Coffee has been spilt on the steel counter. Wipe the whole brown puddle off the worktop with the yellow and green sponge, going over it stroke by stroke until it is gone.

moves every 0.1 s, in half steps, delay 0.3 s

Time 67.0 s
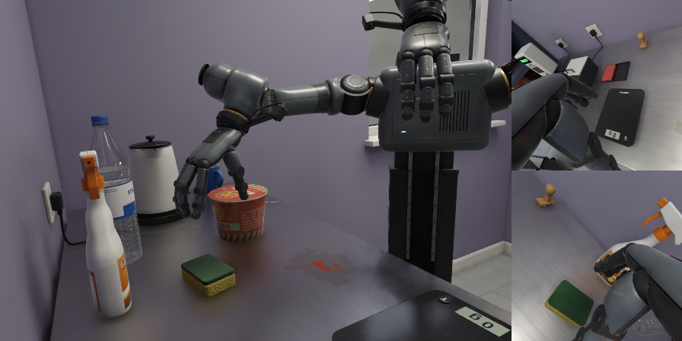C512 R479548403500600500425500434096t517487622i529602625m506607625r482607621e501510508 L560513389500600500532500595096t517513622i529394623m506393625r482393621e657479418

hold
hold
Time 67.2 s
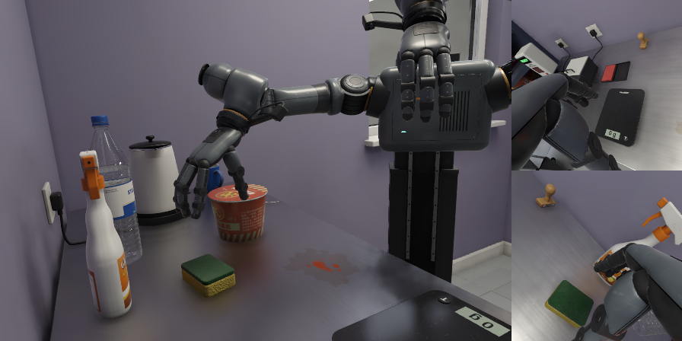C512 R479548403500600500425500434096t517487622i529602625m506607625r482607621e501510508 L560513389500600500532500595096t517513622i529394623m506393625r482393621e657479418

hold
hold
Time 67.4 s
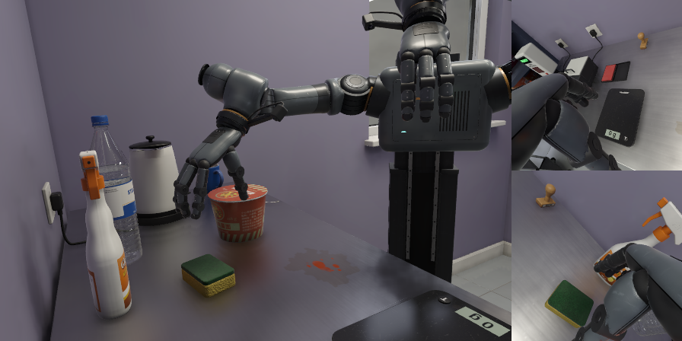C512 R479548403500600500425500434096t517487622i529602625m506607625r482607621e501510508 L560513389500600500532500595096t517513622i529394623m506393625r482393621e657479418

hold
hold
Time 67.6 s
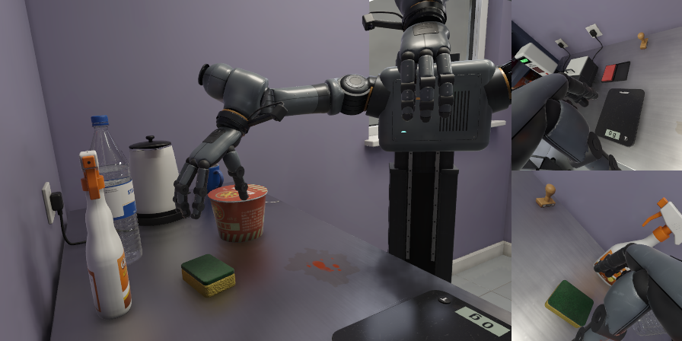C512 R479548403500600500425500434096t517487622i529602625m506607625r482607621e501510508 L560513389500600500532500595096t517513622i529394623m506393625r482393621e657479418

hold
hold
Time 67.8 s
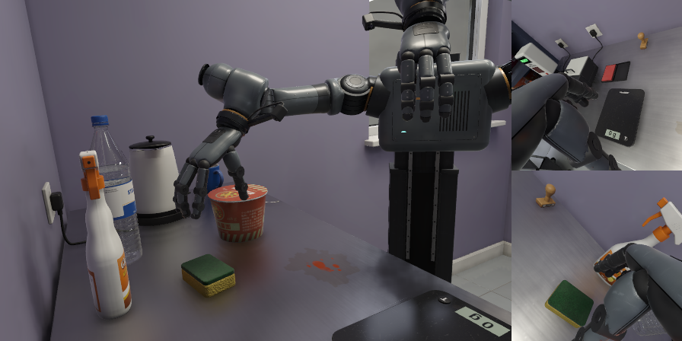C512 R479548403500600500425500434096t517487622i529602625m506607625r482607621e501510508 L560513389500600500532500595096t517513622i529394623m506393625r482393621e657479418

hold
hold
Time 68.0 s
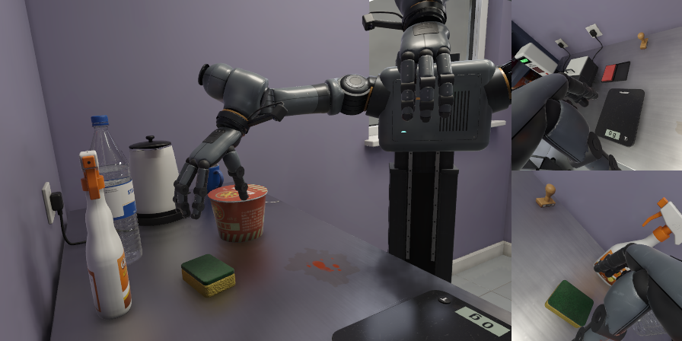C512 R479548403500600500425500434096t517487622i529602625m506607625r482607621e501510508 L560513389500600500532500595096t517513622i529394623m506393625r482393621e657479418

hold
hold
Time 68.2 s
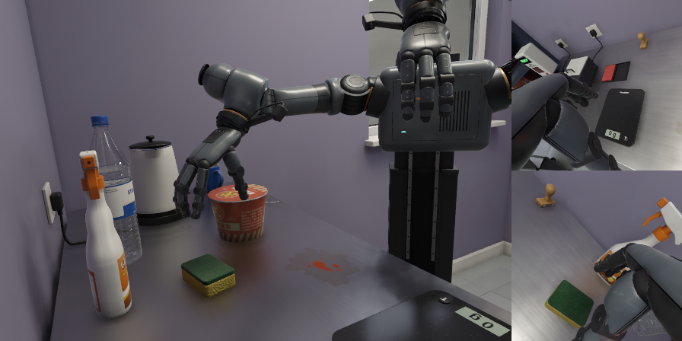C512 R479548403500600500425500434096t517487622i529602625m506607625r482607621e501510508 L560513389500600500532500595096t517513622i529394623m506393625r482393621e657479418

hold
hold
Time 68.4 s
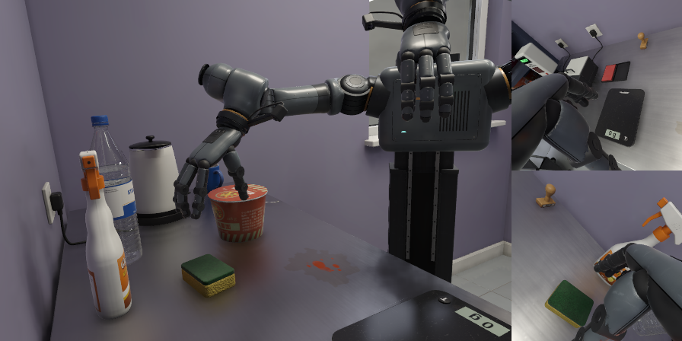C512 R479548403500600500425500434096t517487622i529602625m506607625r482607621e501510508 L560513389500600500532500595096t517513622i529394623m506393625r482393621e657479418

hold
hold
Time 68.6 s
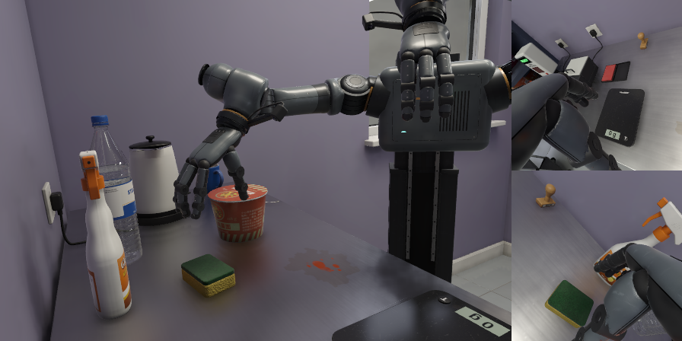C512 R479548403500600500425500434096t517487622i529602625m506607625r482607621e501510508 L560513389500600500532500595096t517513622i529394623m506393625r482393621e657479418

hold
hold
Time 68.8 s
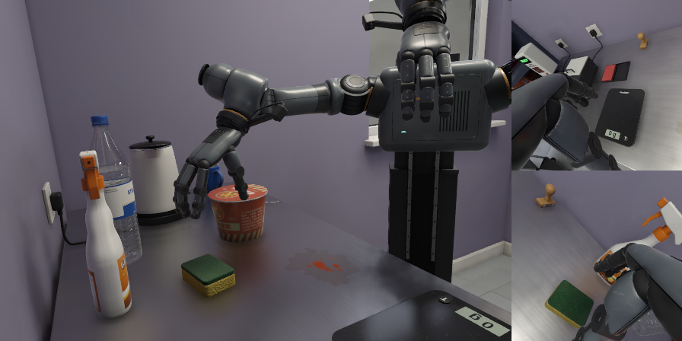C512 R479548403500600500425500434096t517487622i529602625m506607625r482607621e501510508 L560513389500600500532500595096t517513622i529394623m506393625r482393621e657479418

hold
hold
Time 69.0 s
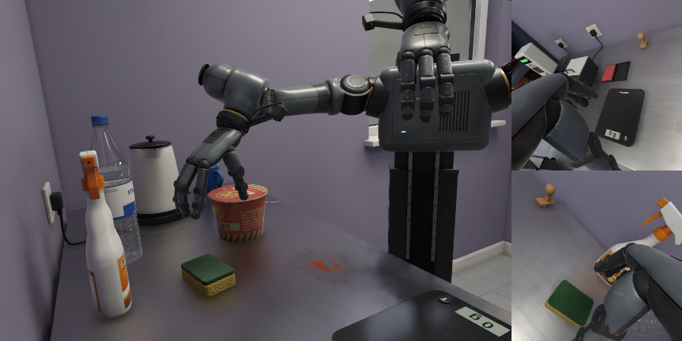C512 R479548403500600500425500434096t517487622i529602625m506607625r482607621e501510508 L560513389500600500532500595096t517513622i529394623m506393625r482393621e657479418

hold
hold
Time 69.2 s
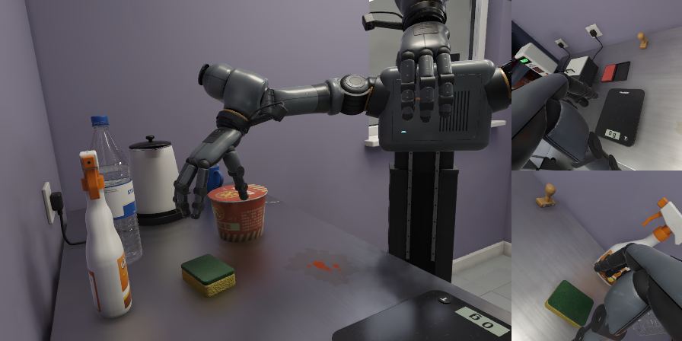C512 R479548403500600500425500434096t517487622i529602625m506607625r482607621e501510508 L560513389500600500532500595096t517513622i529394623m506393625r482393621e657479418

hold
hold
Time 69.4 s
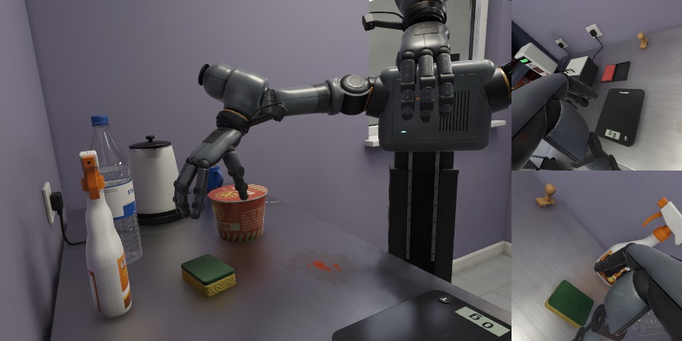C512 R479548403500600500425500434096t517487622i529602625m506607625r482607621e501510508 L560513389500600500532500595096t517513622i529394623m506393625r482393621e657479418

hold
hold
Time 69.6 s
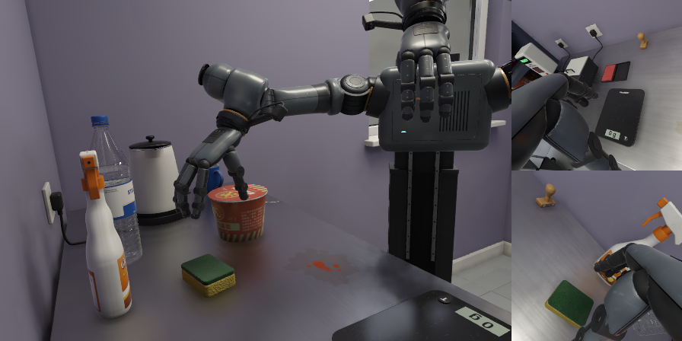C512 R479548403500600500425500434096t517487622i529602625m506607625r482607621e501510508 L560513389500600500532500595096t517513622i529394623m506393625r482393621e657479418

hold
hold
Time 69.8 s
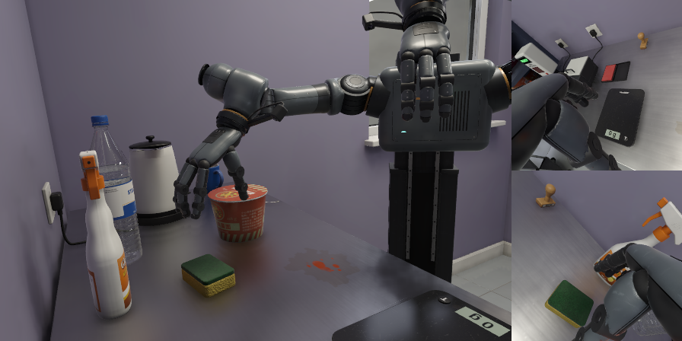C512 R479548403500600500425500434096t517487622i529602625m506607625r482607621e501510508 L560513389500600500532500595096t517513622i529394623m506393625r482393621e657479418

done
